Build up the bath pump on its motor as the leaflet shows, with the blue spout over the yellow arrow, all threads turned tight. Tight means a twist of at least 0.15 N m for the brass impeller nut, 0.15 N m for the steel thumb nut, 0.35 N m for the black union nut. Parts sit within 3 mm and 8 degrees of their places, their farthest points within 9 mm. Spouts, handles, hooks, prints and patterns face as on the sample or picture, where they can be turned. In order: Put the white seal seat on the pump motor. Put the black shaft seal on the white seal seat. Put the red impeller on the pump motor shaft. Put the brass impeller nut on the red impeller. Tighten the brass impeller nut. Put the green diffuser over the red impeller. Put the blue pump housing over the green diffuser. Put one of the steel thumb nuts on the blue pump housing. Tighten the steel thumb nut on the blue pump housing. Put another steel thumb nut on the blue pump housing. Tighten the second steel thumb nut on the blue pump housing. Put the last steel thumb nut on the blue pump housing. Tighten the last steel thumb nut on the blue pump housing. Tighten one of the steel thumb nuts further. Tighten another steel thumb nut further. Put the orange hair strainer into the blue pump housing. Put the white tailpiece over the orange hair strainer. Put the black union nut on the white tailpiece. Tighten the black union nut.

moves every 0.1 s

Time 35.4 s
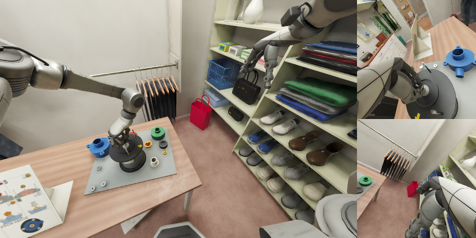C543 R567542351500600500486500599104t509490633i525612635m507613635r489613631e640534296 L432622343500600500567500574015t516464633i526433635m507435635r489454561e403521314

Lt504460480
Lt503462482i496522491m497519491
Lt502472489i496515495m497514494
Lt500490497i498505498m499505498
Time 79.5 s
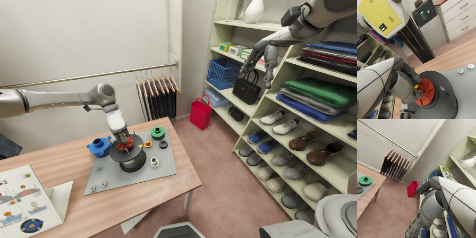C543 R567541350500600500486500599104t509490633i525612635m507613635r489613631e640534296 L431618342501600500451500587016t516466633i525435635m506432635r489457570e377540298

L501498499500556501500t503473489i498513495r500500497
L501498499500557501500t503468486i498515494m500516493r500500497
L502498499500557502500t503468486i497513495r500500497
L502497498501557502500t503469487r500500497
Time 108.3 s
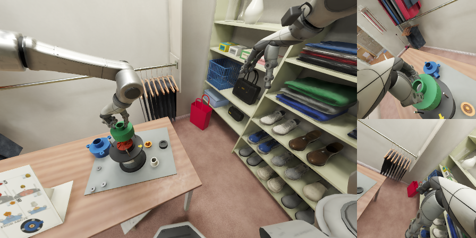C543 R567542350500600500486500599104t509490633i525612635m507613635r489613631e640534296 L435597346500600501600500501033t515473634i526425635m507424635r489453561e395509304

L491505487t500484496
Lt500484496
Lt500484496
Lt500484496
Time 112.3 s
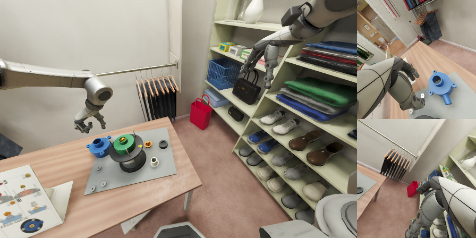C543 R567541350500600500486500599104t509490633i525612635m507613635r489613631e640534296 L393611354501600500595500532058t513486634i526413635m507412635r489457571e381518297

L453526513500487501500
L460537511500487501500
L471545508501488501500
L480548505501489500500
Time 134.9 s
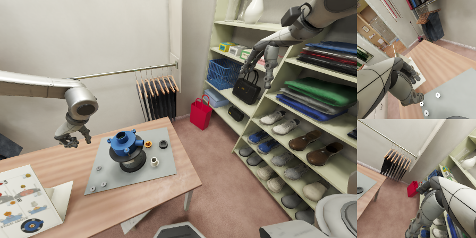C543 R567542350500600500486500599104t509490633i525612635m507613635r489613631e640534296 L394608329500600500595500530034t514474634i525425636m507425635r489456572e372511283

L492509496500480500500
L493509496500480500500
L493510496500480500500e502509508
L494511497500480500500
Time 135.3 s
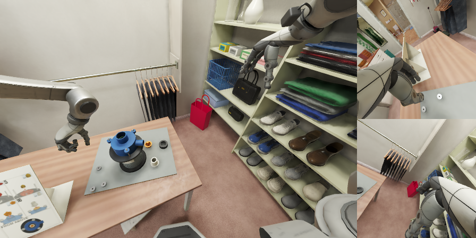C543 R567542350500600500486500599104t509490633i525612635m507613635r489613631e640534296 L391613328500600500582500557034t514474634i525425636m507425635r489456572e372515285

L495512497500480500500
L496512497500480500500
L497512497500480500500
L498512498500481500500
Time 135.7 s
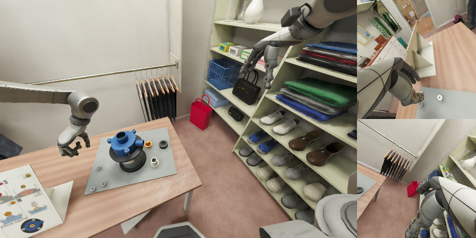C543 R567542350500600500486500599104t509490633i525612635m507613635r489613631e640534296 L390618327500600500563500578034t514474634i525425636m507425635r489456572e371520287

L498512498500481500500
L499512499500480500500
L499512499501480500500
L499513498501480500500
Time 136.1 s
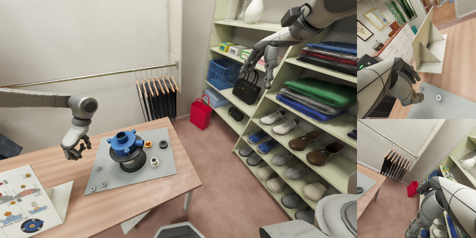C543 R567542350500600500486500599104t509490633i525612635m507613635r489613631e640534296 L389623327499600500538500592034t514474634i525425636m507425635r489456572e371526289

L499512498500480500500
L499512498500480499500
L499513499501480499500e499511502
L499516499501481500500
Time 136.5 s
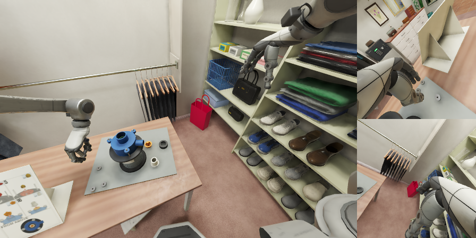C543 R567542350500600500486500599104t509490633i525612635m507613635r489613631e640534296 L389629327500600500510500599034t514474634i525425636m507425635r489456572e370531289

L498526498500484500500
L497537498500488500500
L497546498500493500500
L497549498
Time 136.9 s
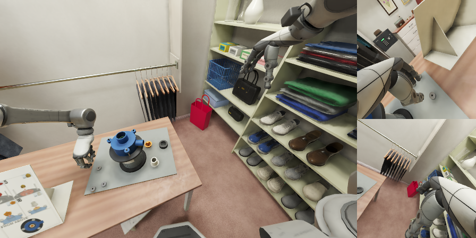C543 R567542350500600500486500599104t509490633i525612635m507613635r489613631e640534296 L388645327499600499495501600034t514474634i525425636m507425635r489456572e370541291

L498542498
L498531498
L499516498
L500505498
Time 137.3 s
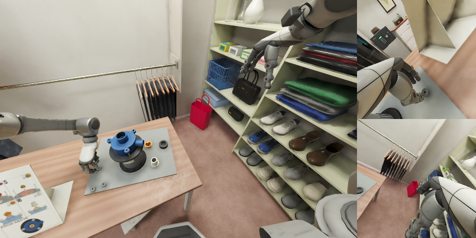C543 R567542350500600500486500599104t509490633i525612635m507613635r489613631e640534296 L387656327500600499495501600034t514474634i525425636m507425635r489456572e372550294

hold
hold
hold
hold
L499509501
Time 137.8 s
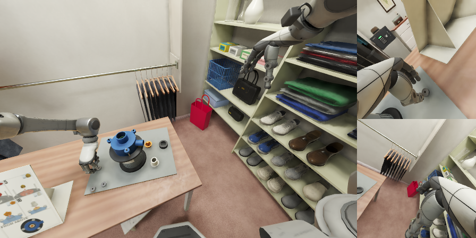C543 R567542350500600500486500599104t509490633i525612635m507613635r489613631e640534296 L387657327499600500495500600034t514474634i525425636m507425635r489456572e371550294

L498519503501500499500
L498525502
L498522501
L500513500
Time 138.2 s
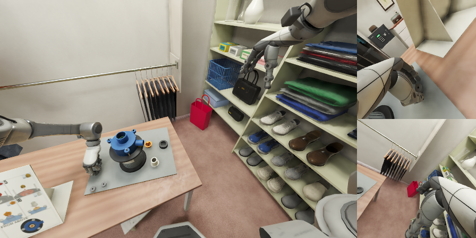C543 R567542350500600500486500599104t509490633i525612635m507613635r489613631e640534296 L386666328500600500495500600034t514474634i525425636m507425635r489456572e373557295

L500504499
hold
hold
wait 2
Lt501495500i500505500m500503500
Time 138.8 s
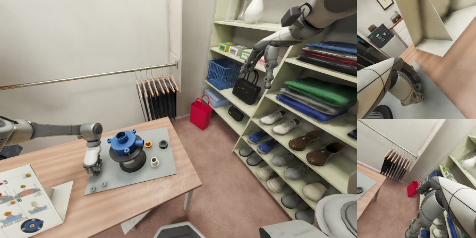C543 R567542350500600500486500599104t509490633i525612635m507613635r489613631e640534296 L386667328500600500495500600034t514474634i525425636m507425635r489456572e374558295

Lt501491500i500508500m500507500
Lt501494500i500506500m500510500
Lt501495500i500507500m500505500
Lm500501500
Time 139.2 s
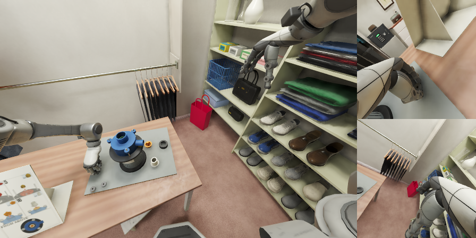C543 R567542350500600500486500599104t509490633i525612635m507613635r489613631e640534296 L386667328500600500495500600020t515468635i525432636m507432636r489456572e374558295

Lt501492498i500504499m500502499r500500499
Lt501486495i499505497m499506497r500500497
Lt501486495
Lt501487496i499507498m500508497r500500497
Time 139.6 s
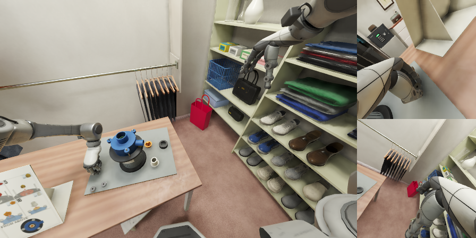C543 R567542350500600500486500599104t509490633i525612635m507613635r489613631e640534296 L386667328500600500495500600016t516465634i525434635m506432635r489456569e374558295

Lt501488497r500500497
Lt501488497r500500497
Lt501488497r500500497
Lt501487496r500500497
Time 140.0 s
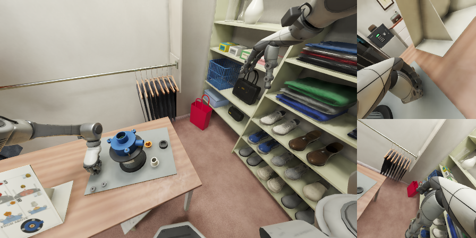C543 R567542350500600500486500599104t509490633i525612635m507613635r489613631e640534296 L386667328500600500495500600016t516466634i526435635m507432635r489456566e374558295

L500493499t501487496i499505498r500499497
L500482499t501487496r500499497
L500467499t501487496r500499497e496476498
L500456498t501487496r500499498
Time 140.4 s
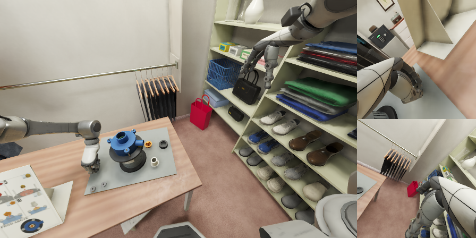C543 R567541350500600500486500599104t509490633i525612635m507613635r489613631e640534296 L386660328500600501495499600016t516466634i526435635m507432635r489455562e372552294

L502448499t501486496i499506498
L503446499t501485496i499507498m499508497r499498499
L503445500t501483495i499508498m499509497
L503445500499499500500t501482494m499510496
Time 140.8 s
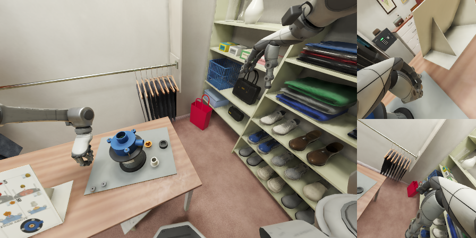C543 R567541350500600500486500599104t509490633i525612635m507613635r489613631e640534296 L387638328500600501495499600016t516465634i526435635m507432635r489453560e369538289

L504446501499495500500t501482494i498508497e498472491
L504448500499488500500t501483495e498475491
L506451501499483500500t501483495
L509454503500482500500t501483495
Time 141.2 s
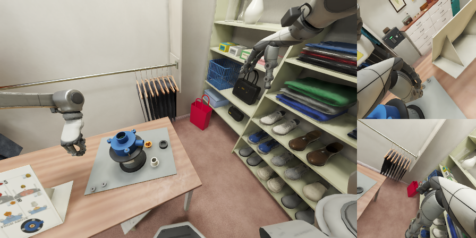C543 R567542350500600500486500599104t509490633i525612635m507613635r489613631e640534296 L389617329500600500481500598015t516465634i525435635m506432635r488453560e367527284

L516460508500481500500t501482494
L526468513500481500500t501482494
L534480518499481499500t501482494
L539490522500481499500t501482494
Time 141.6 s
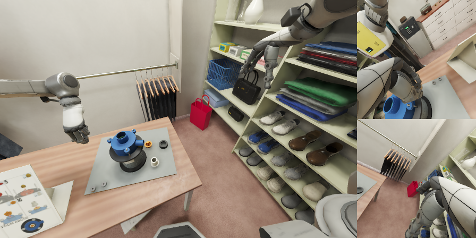C543 R567542351500600500486500599104t509490633i525612635m507613635r489613631e640534296 L399603334500600500456499590015t516465634i525435635m506432635r488453560e368523284

L541497522500481499500t501482495e514504520
L541500522500481500500t501482495e515503520
L541500522500481500500t500482495e515504519
L541500522501481499500t500482494e514505518
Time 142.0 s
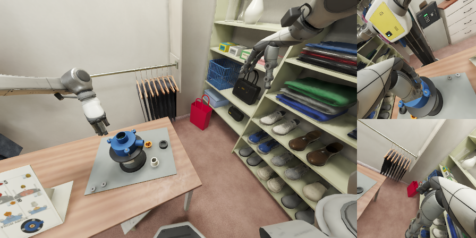C543 R567542350500600500486500599104t509490633i525612635m507613635r489613631e640534296 L415603343499600499433500575015t516465634i525435635m506432635r488453560e373524291

L541500522501481499500t500482494
L541500522501481499500t500482494
L540503522501482500500t500482494
L539508521501485500500t500482494
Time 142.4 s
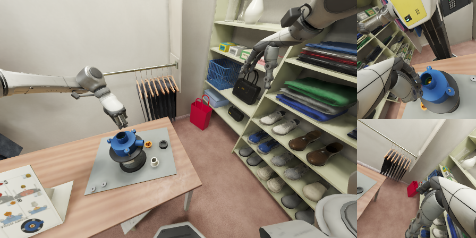C543 R567542350500600500486500599104t509490633i525612635m507613635r489613631e640534296 L432603353499600499416500554015t516465634i525435635m506432635r488453560e379525298

L530515516501489499500t500482494
L515522507t500482494
L503520501t500482494
Lt499485495i499506498m500509496
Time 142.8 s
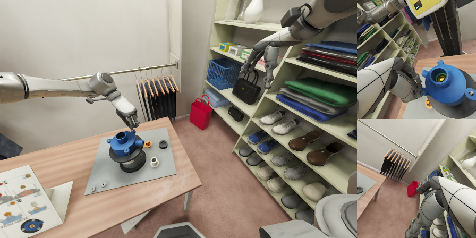C543 R567542350500600500486500599104t509490633i525612635m507613635r489613631e640534296 L440609357500600499411500546015t516465634i525435635m506432635r488453560e382530302

Lt499488496i499505499m500507497
Lt499488496
L500500499t499488496
L500504499t499488496
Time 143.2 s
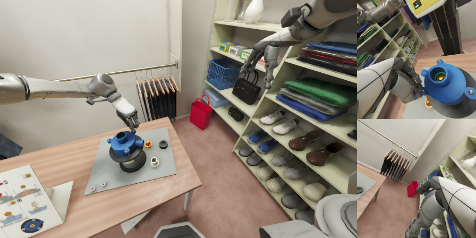C543 R567542350500600500486500599104t509490633i525612635m507613635r489613631e640534296 L440611358500600500411500546016t516466634i525435636m507432635r488453560e382530302

L500510499t499487496
L499511499t499487496
L499506499t499488496
Lt499488496
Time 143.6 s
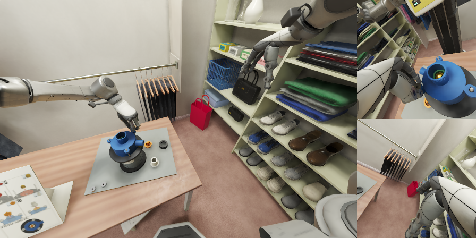C543 R567542350500600500486500599104t509490633i525612635m507613635r489613631e640534296 L440615358500600500411500546016t516466634i525435636m507432635r488453560e383533303

L500499499t499488496
Lt499487496
L499501499t498488497
L499503499t498488497
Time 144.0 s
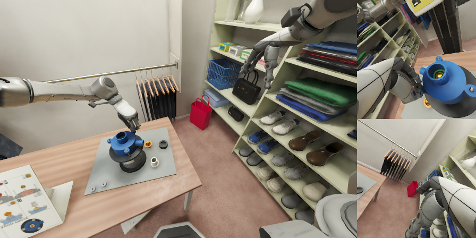C543 R567542350500600500486500599104t509490633i525612635m507613635r489613631e640534296 L440615358500600500411500546016t516466634i525435636m507432635r488453560e383533303

L500504498t498488497
L500502498t498487496
Lt499485496i499506498m500508497
Lt499483495i499506498
Lt499481494i499507497m500509496
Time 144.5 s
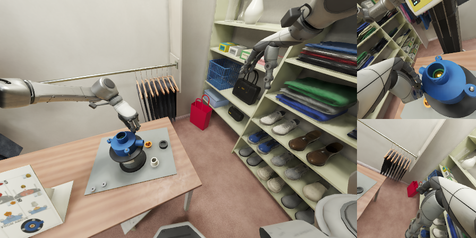C543 R567542350500600500486500599104t509490633i525612635m507613635r489613631e640534296 L440616358500600500411500546016t516466634i525435635m507433635r488453560e383533303

L500500499498502501500t498485495i499505498m500508497
L500500500494506503500t498487496m500507497
L500500500493519504500t498489497i500504499m500506498
L500500500495537501500t498488497e541509529
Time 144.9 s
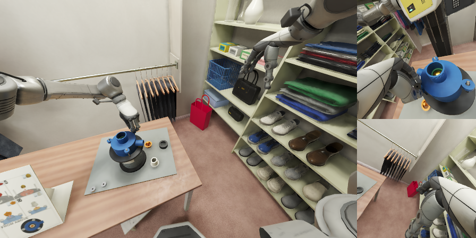C543 R567542350500600500486500599104t509490633i525612635m507613635r489613631e640534296 L440616358497600494421501562016t516466634i526435635m507432635r488453560e388534308

L500500500497551498500t498487496m499507497
L500500499498556497500t498487496
L500500499498557497500t498489497
L500500498498557497500t498489497m500507498e543495518
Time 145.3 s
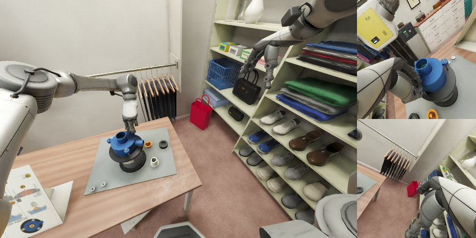C543 R567542350500600500486500599104t509490633i525612635m507613635r489613631e640534296 L440616358497600494488506599016t516465634i526435635m506432635r488453560e405536317

L500500498497557497500t498488497
L500500498497556497500t498488496
L500500498498557497500t498488496
L500500498498557497500t498490497m500506497
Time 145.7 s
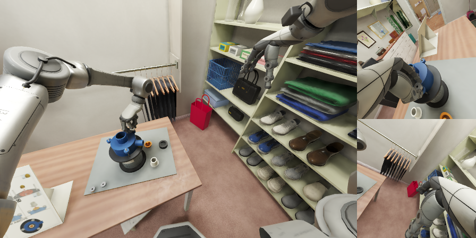C543 R567542350500600500486500599104t509490633i525612635m507613635r489613631e640534296 L440615358497600493563507577016t516465634i526435635m507432635r488453560e415529320

L499500498498557497500t498490497
L499500498498557497500t498488497m500508497e504474495
L499499498498557497500t498486496i498506498
L500499498498556497500t499483495i498507498m499509496
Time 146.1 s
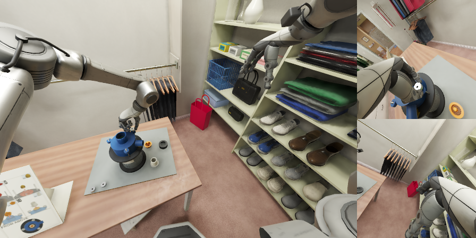C543 R567542350500600500486500599104t509490633i525612635m507613635r489613631e640534296 L440616358496600493600505508016t516466634i526435635m507432635r488453560e416519318

L500500498498556496500t498484495i498506498
L499500498497557496500t498485495m499508496
L499499498498557496500t498486496i499505498m500508497e471482480
L499500497498557496500t498486496
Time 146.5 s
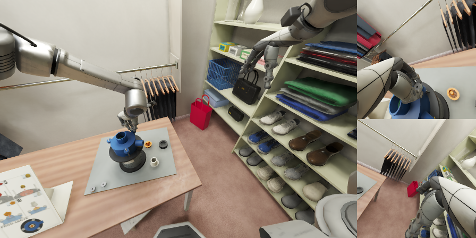C543 R567542350500600500486500599104t509490633i525612635m507613635r489613631e640534296 L440616359496600493574499433016t516466634i525436635m507433635r488453560e407510311

L499499497498556496500t499482495i499506499m500508497
L499499497498556495500t499482494i499506498e458496472
L499500497498555495500t498482494
L499500497497552495500t498485495i499505498m500507497
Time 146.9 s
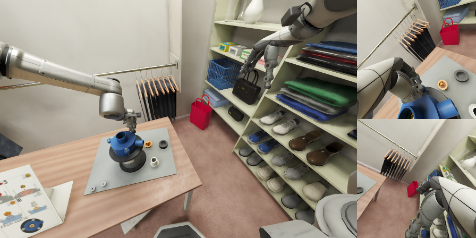C543 R567541350500600500486500599104t509490633i525612635m507613635r489613631e640534296 L441616358495600493505493400016t516466634i525435635m507433635r488453560e391507300

L498500497498544496500t498488496i499504499e479499483
L498499498500526497500t497488496
Lt498486496i499506499
Lt498484495i499507498m500508497
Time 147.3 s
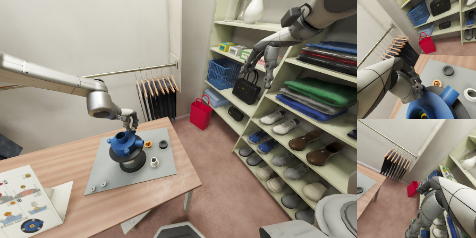C543 R567542350500600500486500599104t509490633i525612635m507613635r489613631e640534296 L440616358495600493474492404016t516466634i525435635m507433634r488453560e385506295

Lt498484495i499506498
Lt498489497i499504499m500505498
L499499498500498499500t500498500i500501500m500501500
L499499497500496500500t500501500i500499500m499500500
